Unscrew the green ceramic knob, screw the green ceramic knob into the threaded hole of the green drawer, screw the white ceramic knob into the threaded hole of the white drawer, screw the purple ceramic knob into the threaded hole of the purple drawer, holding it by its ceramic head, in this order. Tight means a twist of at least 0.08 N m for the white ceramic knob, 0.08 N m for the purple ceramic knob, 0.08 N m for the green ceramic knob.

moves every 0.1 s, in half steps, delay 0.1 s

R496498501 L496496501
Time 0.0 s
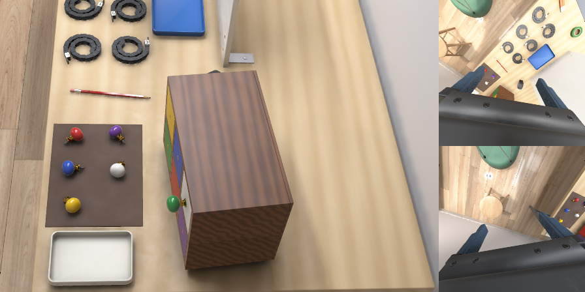C553 R356710441500600500579500562110e258663363 L460701549500600500579500561110e399643660

hold
L498498502
L502502500498502500500
L504504499498504500500
L508506500498504500500e523526496
L510510500496506499500e527536497
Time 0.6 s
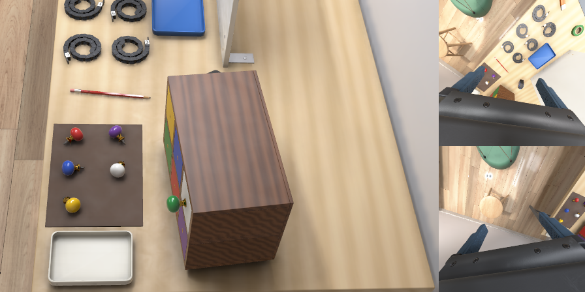C553 R356710441500600500579500562110e258663363 L461702548500600499580501560110e400645660

L513514498496506499500e529538496
L515514497496508499500e529538496
L518518493494510499500e534546495
L520520492495512497500e533550496
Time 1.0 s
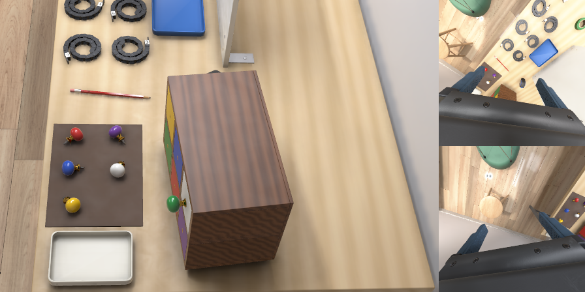C553 R356710441500600500579500562110e258663363 L465706548500600496583502556110e404653661

L522522490495512497500e536552493
L525528487495512497500e538556491
L526530483493514496500e541564490
L527532479493516496500e544566484
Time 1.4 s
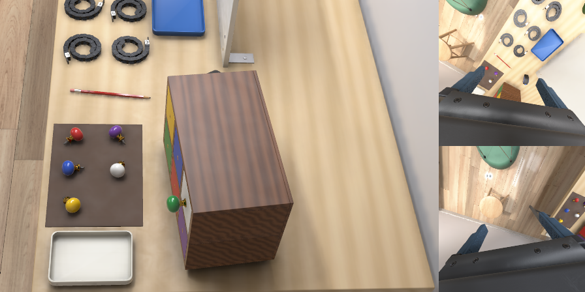C553 R356710441500600500579500562110e258663363 L471712545501600491588503548110e409663661

L527534475493518496500e547570479
L527536469495520497500e550574475
L528538463495522495500e551576471
L529538455493522495500e552572464
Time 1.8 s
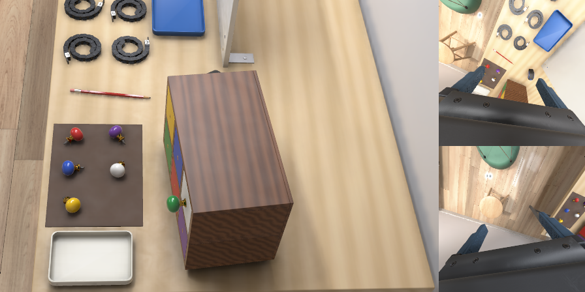C553 R356710441500600500579500562110e258663363 L477720539501599486594504535110e417676657

L529538449493524493500e553574458
L526538444495524493500e555574452
L523538435495526493500e556572446
R496496499 L523538427496528491500e557570438
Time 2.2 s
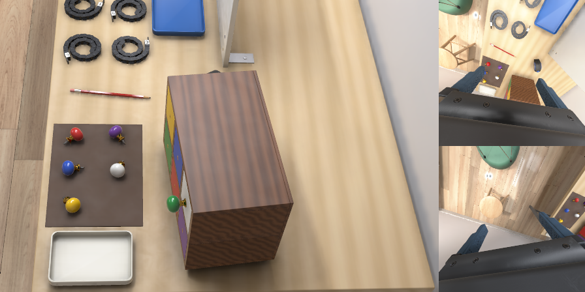C553 R356710441500600500579500562110e258663363 L483728530503598482598501520110e424687652

L520534422496528489500
L515534413498530489500
L514530411498532489500e555556421
L511528402498534487500e554550413
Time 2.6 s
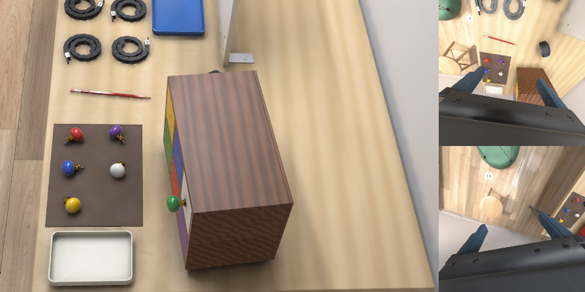C553 R356710441500600500579500562110e257663363 L489737510505598479600494495110e438702635

L506522399501532486500e551540406
L501516394501534484500e548538404
L500510390502534482500e544530401
L496506389502534482500e541522396
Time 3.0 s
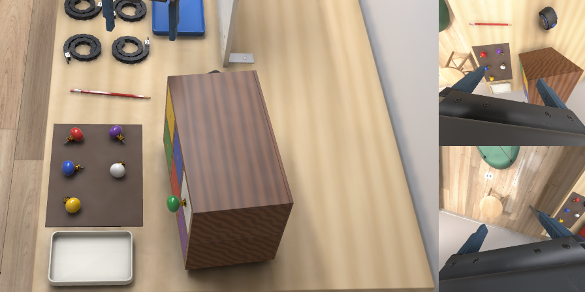C553 R356710441500600500579500562110e257663363 L491743489509597477594485471110e447708617

L491502384504536480500e540512390
L488496385506536481500e537504387
L486488387506536479500e531502388
L480484386507536477500e527490387
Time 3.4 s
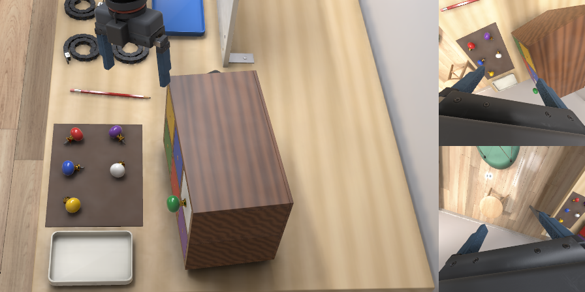C553 R356710441500600500579500562110e257663363 L490744464516596478581474447110e454709596

L475484389509536475500e521484386
L472484394513536476500e519482385
L467484400515538475500e513476386
L465490411520538473500e509472394
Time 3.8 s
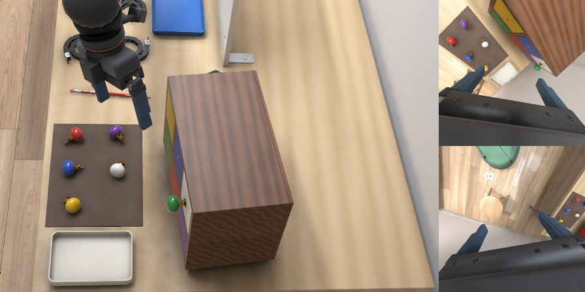C553 R356710441500600500579500562110e258663363 L485741440526594480558468425110e458704574

L463488421524540472500e503462393
L462496433530540471500e498460396
L462494444534538472500e495456403
L466500456536536473500e491456411
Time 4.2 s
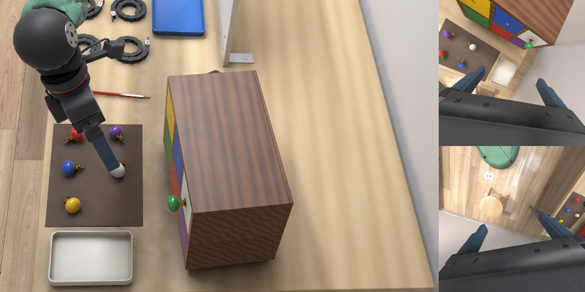C553 R356710441500600500579500562110e258663363 L478740424540591489527476407110e458694555

L471496464536534473500e488454416
L477492471536532473500e485452422
L480488476536528475500e483454423
L485484481535524476500e481454431
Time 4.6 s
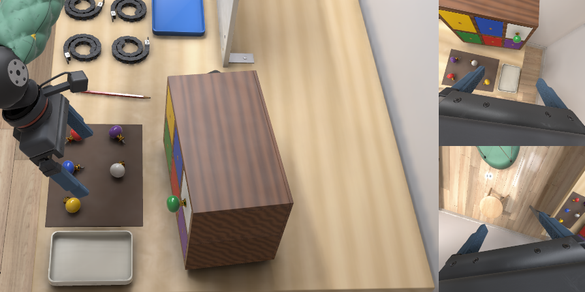C553 R356710441500600500579500562110e258663363 L473740416557582500500500400110e455683541

L487480483533522476500e479454433
L491476486531520476500e478458436
L492474488529518477500e479464443
L496474491528514481500e478466447
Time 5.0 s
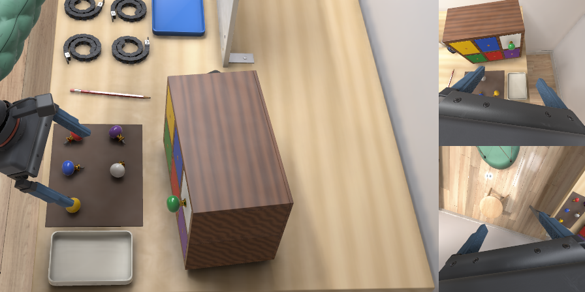C553 R356710441500600500579500562110e258663363 L471737413569572508487523404110e452675533

L497474493526512483500e479470451
L497476495522510484500e480474457
L496476497519510485500e482478460
L496476497517508487500e483482464
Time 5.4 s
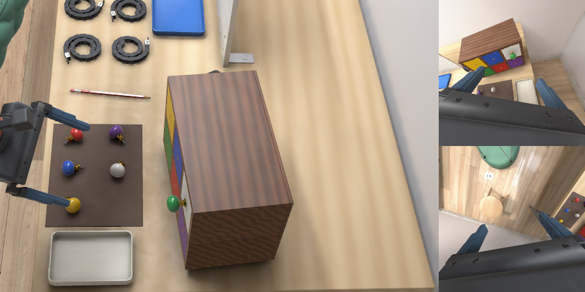C553 R356710441500600500579500562110e258663363 L471732411580559514482544412110e447664524

L498480498514506491500e486490467
L498484498512504492500e487492471
L498486500507502493500
L498490502505502495500
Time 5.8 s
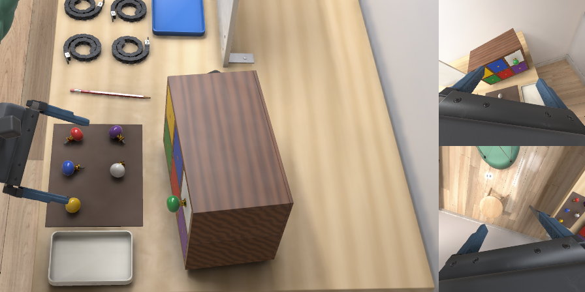C553 R356710441500600500579500562110e258663363 L471729411584552516482554418110e445661522

hold
hold
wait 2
L496496499
L494494499
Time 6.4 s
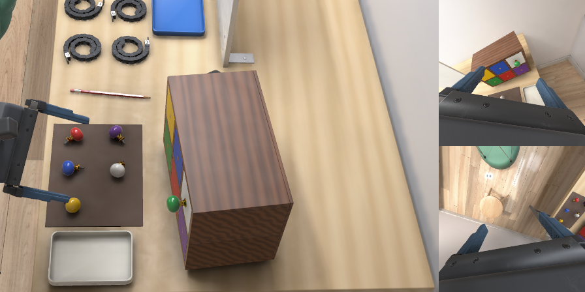C553 R356710441500600500579500562110e258663363 L471728411585550516482556419110e445660521

L494492501
hold
hold
hold
L508526502486490479460
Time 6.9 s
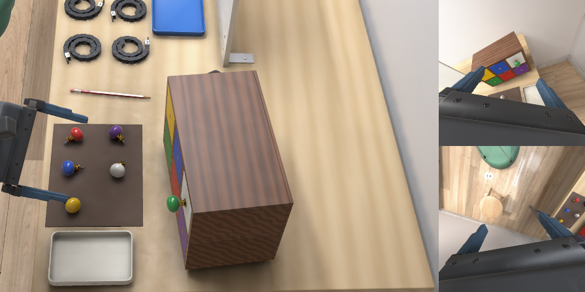C553 R356710441500600500579500562110e258663363 L471728411585550516482556419110e445660521

L518558504471482460460
L524580505468482455460
L527580505469488459500e498568451
L533580509471490462460e497570455
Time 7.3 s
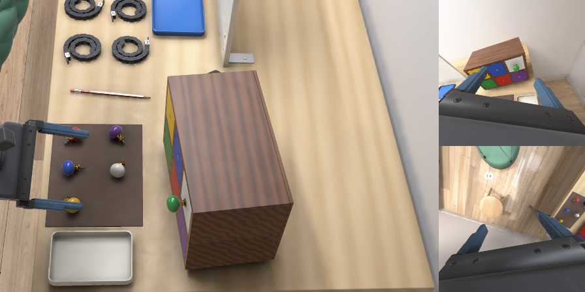C553 R356710441500600500579500562110e258663363 L475740411593530518504541409078e445671514

L536572511473492464476e498576459
R495496503 L542570513474496466500e499578465
L552566515476498467500e496574467
L565552513481498474500
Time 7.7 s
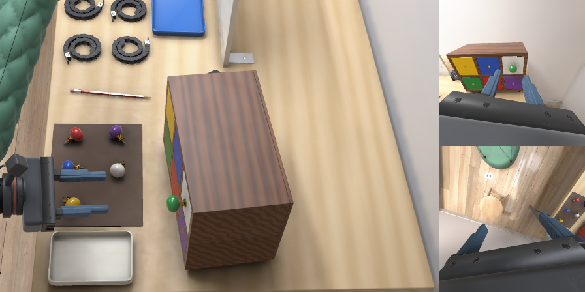C553 R356710441500600500579500562110e258662363 L485757414598509519517519403046e446684509

L569536514487500483500
L547518511492500490500
L515502505
hold
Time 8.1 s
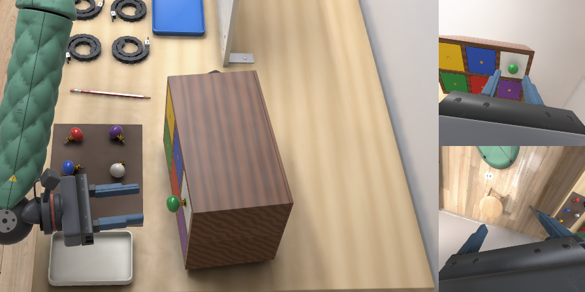C553 R357710441500600500579500562110e258662363 L497764416598500519519508402046e446690509

hold
L496496501
hold
L500498502
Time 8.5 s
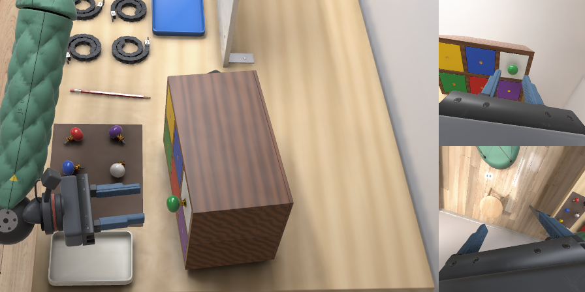C553 R356710441500600500579500562110e258662363 L496764416598500519519508402046e446690509

hold
hold
hold
L526500503533500507500e500528498
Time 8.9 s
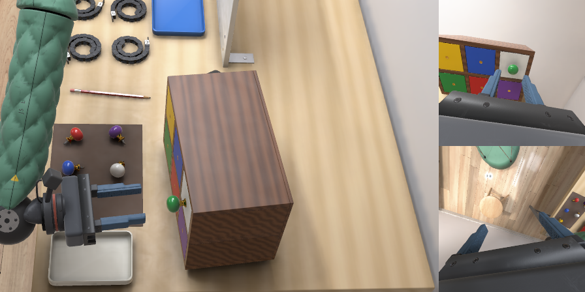C553 R356710441500600500579500562110e258662363 L497764416598500519519509402046e446690510

L556506507565502513500e507546507
L561508510559502512500e508548512
L549502508540502506490e504540509
L533496507520502502500e500526500
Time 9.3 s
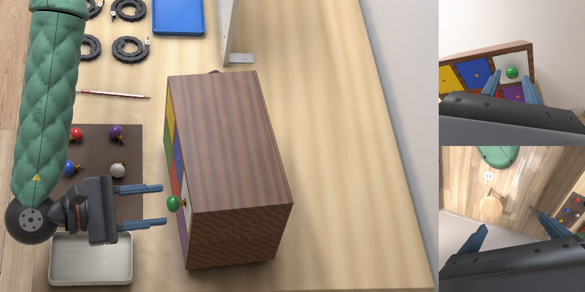C553 R357710441500600500579500562110e258662363 L508766417598500518516546413046e449696514

L517498505
L508492500500500500500
L502494500496500499488
L500496502478500496500
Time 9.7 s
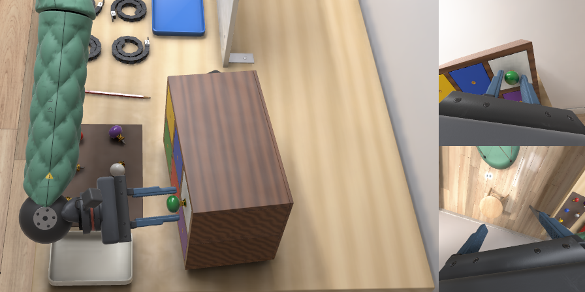C553 R356710441500600500579500562110e258663363 L511766418598500518516548414029e449697515

L498496502457500491500
L498496502423500487500
L498496502398500482495e502558509
L498496502384500479500
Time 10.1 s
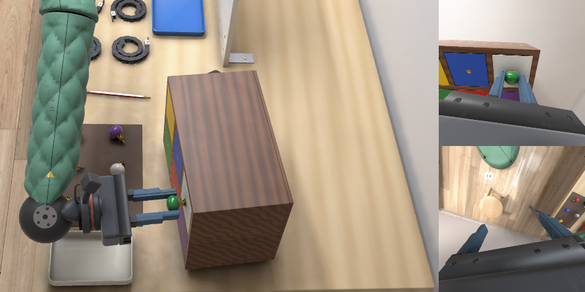C553 R356710441500600500579500562110e258663363 L511766418598500518518508402028e450701518

L498496502380500478500
L498496502380500478500e498570510
L498496502382498478500
L498496502384498479500e493564507
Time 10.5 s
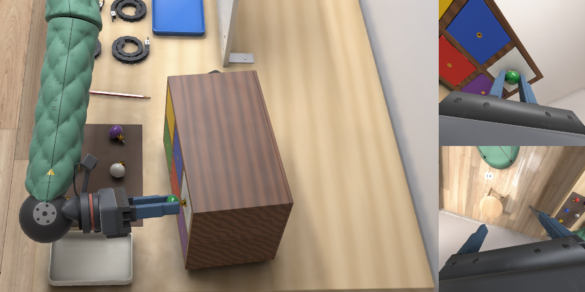C553 R356710441500600500579500562110e258663363 L511766418598500518512428432028e452713524

L498496502384500479500
L498496502382500478500e489564502
L498498502382500478500
L498498502382500478500e486562499
